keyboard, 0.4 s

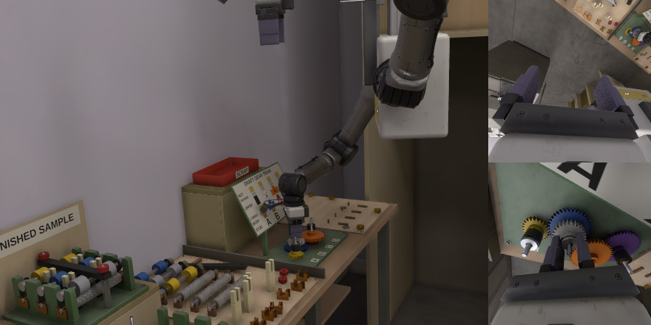R 127 690 1790, 0 100 0, -9 0 100, 23. L 59 26 1225, 0 100 0, 17 0 98, 94. Base. Camera 756, -2 23 97, 100 7 0

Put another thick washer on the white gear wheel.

R> f1 z15
